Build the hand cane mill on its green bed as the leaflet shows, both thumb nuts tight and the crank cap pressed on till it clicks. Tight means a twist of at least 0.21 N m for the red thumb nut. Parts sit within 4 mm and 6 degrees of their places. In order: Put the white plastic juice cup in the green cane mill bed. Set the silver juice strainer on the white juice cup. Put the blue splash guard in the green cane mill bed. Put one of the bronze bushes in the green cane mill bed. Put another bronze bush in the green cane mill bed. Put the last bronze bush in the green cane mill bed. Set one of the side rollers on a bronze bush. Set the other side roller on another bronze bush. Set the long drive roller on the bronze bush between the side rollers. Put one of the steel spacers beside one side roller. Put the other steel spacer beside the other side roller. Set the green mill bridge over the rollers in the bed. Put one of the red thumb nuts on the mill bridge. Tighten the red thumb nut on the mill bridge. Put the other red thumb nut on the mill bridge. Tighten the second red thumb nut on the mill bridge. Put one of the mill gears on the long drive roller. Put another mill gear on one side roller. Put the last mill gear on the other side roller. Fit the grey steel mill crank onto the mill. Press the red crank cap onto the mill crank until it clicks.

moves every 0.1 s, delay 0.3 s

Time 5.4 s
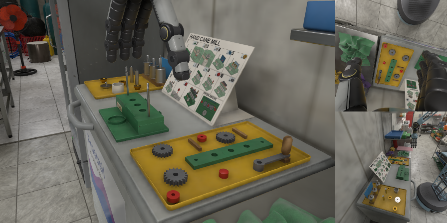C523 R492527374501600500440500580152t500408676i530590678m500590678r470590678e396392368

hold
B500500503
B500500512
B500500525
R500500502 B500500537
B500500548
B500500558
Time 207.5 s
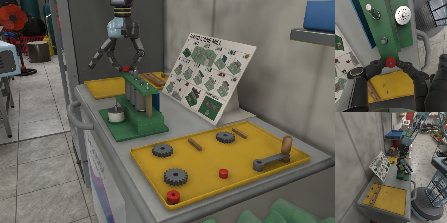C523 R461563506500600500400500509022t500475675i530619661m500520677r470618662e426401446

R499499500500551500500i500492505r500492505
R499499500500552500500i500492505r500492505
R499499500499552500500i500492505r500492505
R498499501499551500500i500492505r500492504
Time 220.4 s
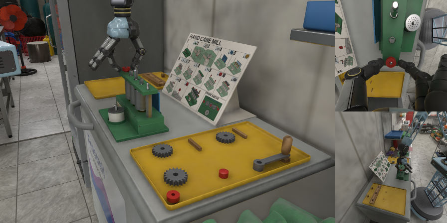C523 R461563505500600500409500458033t500470676i530625657m500527678r470623658e430403440

R499500500500538500500t500516493i500493506m500474488r500494505
R500500501500547500500t500518493i500493506m500473488r500491507
R500500501500551500500t500520493i500492506m500472488r500491507
R499499500499552500500i500492506r500494504
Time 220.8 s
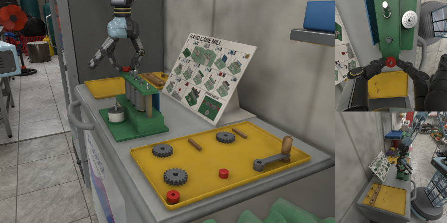C523 R461563505500600500402500482024t500474676i530622659m500522678r470622660e427401444

R499499500499552500500i500492506r500498502
R499499500500551500500i500492505
R499499500500551500500i500493504r500501499
R499499501499551500500i500495503r500499501
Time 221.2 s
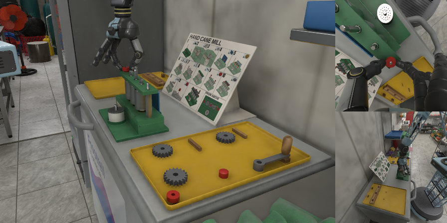C523 R462563506500600500416500554023t500474676i530613667m500521677r470608670e422399453

R499499501499551500500i500494503r500496502
R499499501499551500500
R499499501500552500500
R499499501500552500500i500495502r500496502
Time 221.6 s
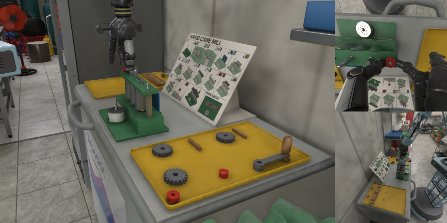C523 R462563506500600500467500594023t500474676i530605671m500521677r470608670e418398458

R498499501499551500500i500495502m500474489r500495502
R498499502499551500500
R499499502499551499500t500520492i500497501r500495502
R499499502500551499500r500495502
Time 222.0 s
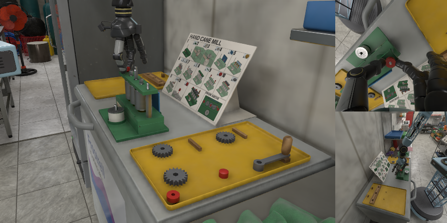C523 R462563505500600500550500587023t500474676i530598675m500521677r470602673e412397467

R499499502500551500500
R499499502500552500500
R499499502499551500500
R499499502499549500500
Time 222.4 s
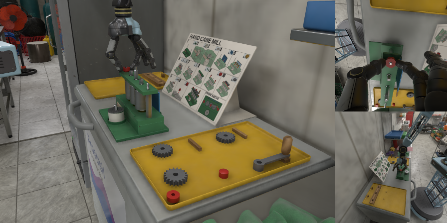C523 R462563505500600500596500529023t500475676i530594676m500521678r470596676e407397474

R500499502500541500500
R500499501500530500500
R500499502500516500500
hold
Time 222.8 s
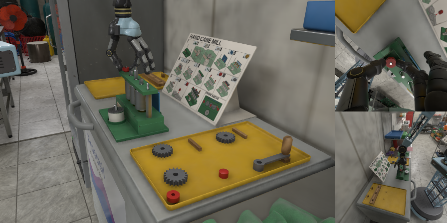C523 R462563505500600500590500457023t500475675i530594676m500522678r470595676e402397481

hold
Rt500514495m500478492
Rt500505499m500492498
Rt500499500m500500501
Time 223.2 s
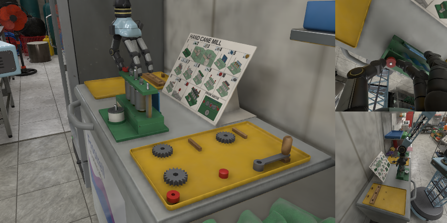C523 R462563505500600500579500439023t500475675i530594676m500522678r470595676e401398482

Rm500500499
R501500501t500499499m500500499
R500500500500497500500m500500499
R500499500500487500500t500497500i500502499m500502500r500502499
R500498500500473500500t500493500i500511494m500506500r500511494
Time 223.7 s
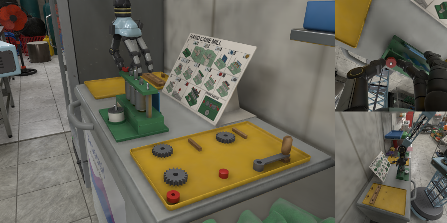C523 R462562505500600500579500439027t500474676i530594676m500524679r470595676e401398482

R500499500500460500500t500494501i500517491r500520489
R500499500501451500500t500497501i500521487r500520488
R500499500501447501500t500499500i500517489r500517489
R500499500500448501500i500513491r500511492
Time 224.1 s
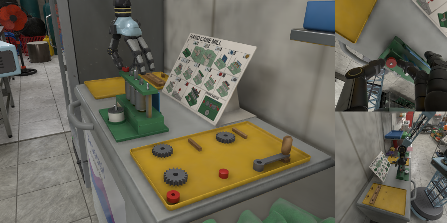C523 R462562505500600500593500463035t500469675i530601673m500528678r470601673e403397479

R500500501500448500500i500507494
R500500501500448500500i500503497r500503497
R500500500500449501500i500502498
R500500500501449501500r500503497
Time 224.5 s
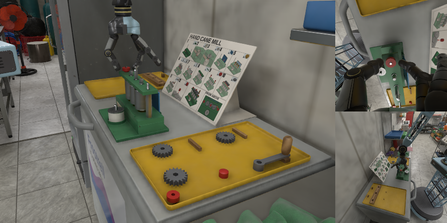C523 R462562506500600500593500537039t500468676i530622659m500530678r470623659e408396472

R500500500501449501500
R499499499500448500500
R499500500500448500500r500504496
R499500500501449500500r500504496
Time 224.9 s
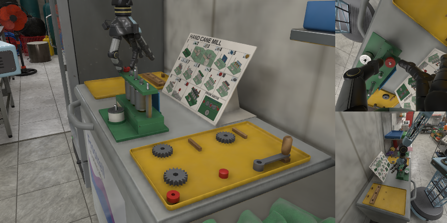C523 R462562506500600500541500591040t500467676i530624657m500530678r470621660e413397465

R500500499501449501500
R500500499500449501500r500503497
R500500500500449500500
R500500500501448500500
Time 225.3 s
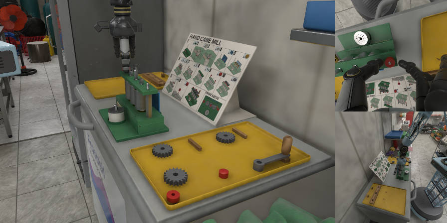C523 R461562506500600500466500594040t500467676i530625657m500530678r470622660e417397457

R499500499501448500500
R500501499500448500500r500503497
R500502500500448500500
R500502500500453501500
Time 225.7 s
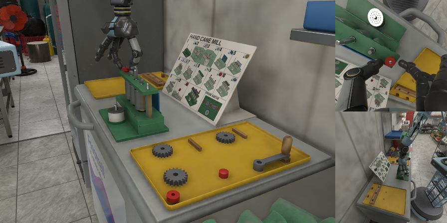C523 R461562506500600500410500544040t500467676i530625657m500530678r470621660e423399450

R500501499501462501500r500503497
R500500500501474500500
R500500500500488500500
Rr500503497
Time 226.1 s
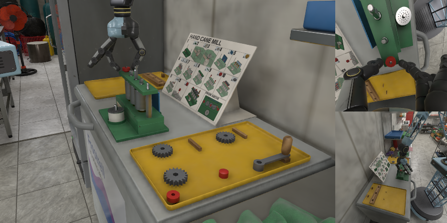C523 R461562505500600500404500474040t500467676i530625657m500530678r470620661e429402442

hold
Rr500503497
Rt500503500m500496500r500507494
Rt500506500m500493500
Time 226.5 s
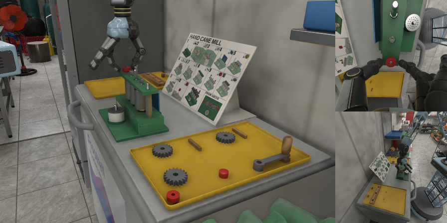C523 R461563505500600500409500458040t500467676i530625657m500530678r470618663e430403441

Rt500509500m500490500
Rt500511500m500489500
R500500500500506500500t500510500m500494500
R500500500500518500500t500503499i500499501m500494498
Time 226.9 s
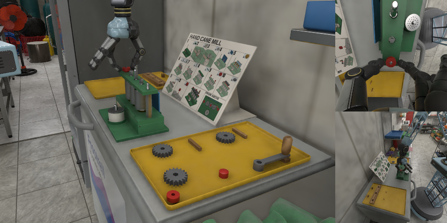C523 R461563505500600500409500458028t500472676i530625657m500524678r470624658e430403441

R499500500500532500500t500511495i500495505m500480491r500497503
R499500500500543499500t500519491i500493506m500467484r500493506
R499500501500550499500t500523490i500493506m500465482r500491508
R499500501499553500500t500524490i500492506m500464482r500492506
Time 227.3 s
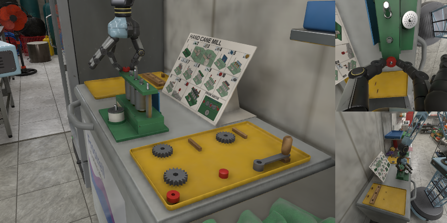C523 R461562505500600500402500482023t500475676i530624658m500521678r470624658e428401444

R500499500499553500500i500492506m500465483r500492506
R500499500500553500500i500492506r500494504
R499499501500553500500i500492505r500498501
R499499501500553500500i500493505
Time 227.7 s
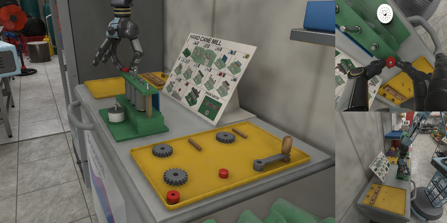C523 R462563505500600500416500555021t500476676i530614666m500520678r470611668e422399452

R499499501499553500500
R499499501499553500500i500496502r500504497
R499499501499553500500i500502499
R499499501500553500500i500502498r500505497
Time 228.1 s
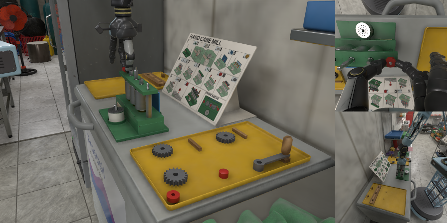C523 R462563505500600500479500598021t500476676i530606671m500520678r470603673e416397460

R499499502500553500500i500499500
R499499502499553500500
R499499502499553500500i500495503
R499499502499553499500i500495503
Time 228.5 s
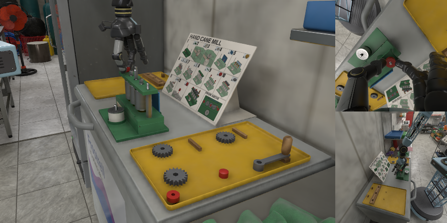C523 R462563505500600500555500584021t500476676i530605672m500520678r470605672e412397467

R499499502500549499500
R499499502500542500500
R500499501500536500500
R500499502500531500500
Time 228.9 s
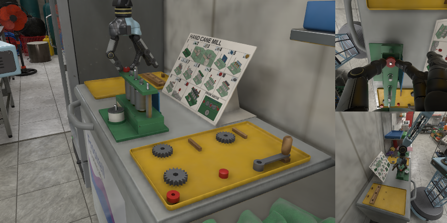C523 R462563505500600500595500530021t500476676i530600674m500520678r470608670e408397473

R500499502500529500500
R500499502500529500500
R500499502499528500500
R500499502499526500500
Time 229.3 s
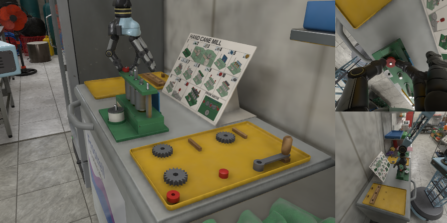C523 R462563505500600500598500480021t500476676i530599675m500520678r470608670e404397478

R500499501500520500500
R500499501500511500500
R500499501500504500500
R500499501500502500500
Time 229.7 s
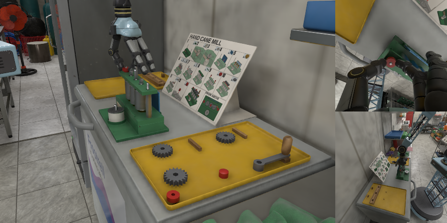C523 R462563505500600500582500442022t500476676i530599675m500521678r470608670e401398482

hold
hold
Rt500513495m500479492
Rt500501500m500498500
Rt500499500m500501500
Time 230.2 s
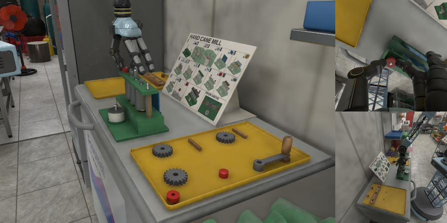C523 R462563505500600500580499440022t500476676i530599675m500521678r470608670e401398483

hold
Rt500500499
Rt500499499m500500499
R500499500t500496499m500503499
R500496500t500492500i500512492m500508499r500508494
R500488500i500519488r500507495
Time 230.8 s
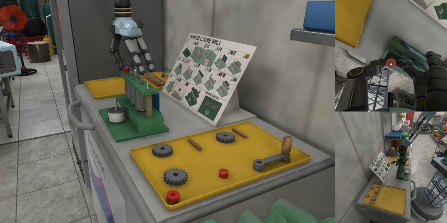C523 R462562505500600500579500439027t500474676i530599675m500524679r470608670e401398483

R500480499t500497500i500519487m500504500r500512490
R502470494500502500500i500513490r500510492
R505465486500504500500t500501500r500509493
R509469471500508501500r500509492
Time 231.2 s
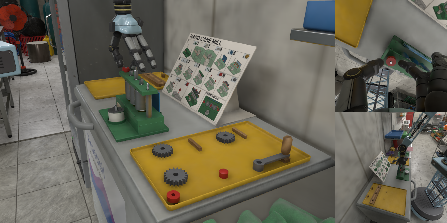C523 R462558505500600500579500439041t500467676i530617664m500531678r470614666e398396480

R513479457500511501500i500505496r500505496
R516492448500513501500r500503497
R517502444499515500500i500505496r500502498
R517509443499515500500i500504496
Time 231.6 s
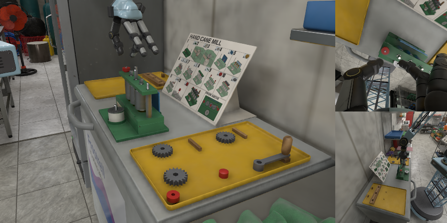C523 R465545494500600500572500431040t500468675i530619662m500531678r470623659e392390470

R517513444499515500500
R517515444500515500500
R516516445500515500500
R516516445499514500500
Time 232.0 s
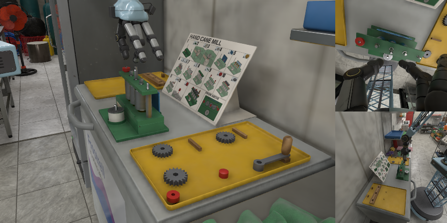C523 R472548470500600500556500417040t500468675i530624658m500531678r470625657e398391466

R517516445499514499500
R517516445499515499500
R517516444499515500500
R516517445499515500500
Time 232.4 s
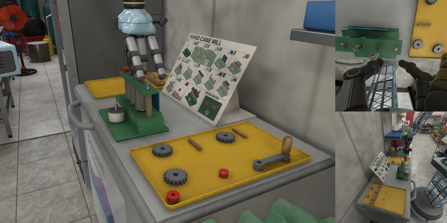C523 R479555447499600501537501407040t500468675i530625657m500531678r470625657e410395462

R517517445500515499500
R517516445500515499500
R516515444499514499500
R516516445499514500500
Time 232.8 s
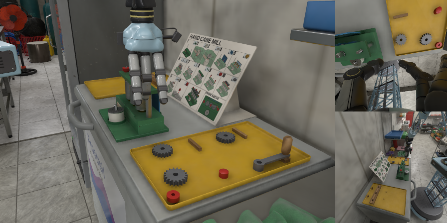C523 R485561426499600500518501402040t500468675i530625657m500531678r470625657e421399458

R516516446499515500500
R517517445500515499500
R517518445500514499500
R516520446499514499500
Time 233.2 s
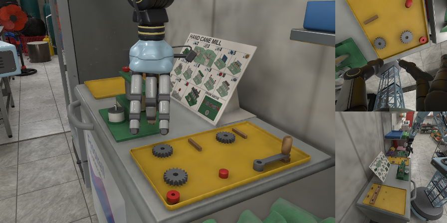C523 R492568403499600501496500400040t500468675i530625657m500531678r470625657e435407449

R515521450499514499500
R512520460499511499500
R508520471499508499500
R504520485
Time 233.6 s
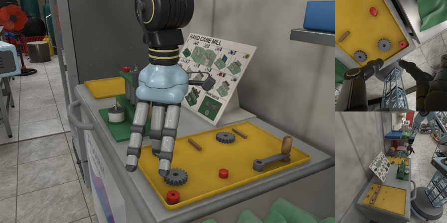C523 R500577377499600501473500404040t500468675i530625657m500531678r470625657e451421435

R501518495
R500511500
hold
R500499501500500500500
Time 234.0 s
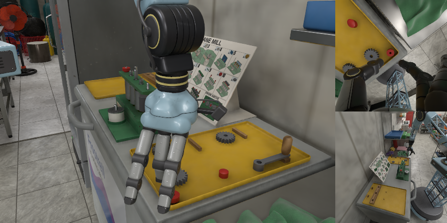C523 R502586369499600500466500406040t500468675i530625657m500531678r470625657e457429429

hold
hold
hold
R501510501t500503500m500497500
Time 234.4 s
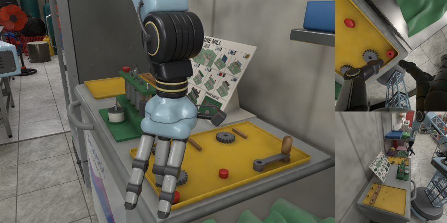C523 R502587369500600500466500406040t500468675i530625657m500531678r470625657e457429428

R503520502t500506500m500494500
R502523501t500509500m500491500
R501519500t500502500i500500501m500496499r500499501
R500514500500500499500t500509497i500495504m500486495r500495504
R500512501t500501500i500499500m500499500r500501500
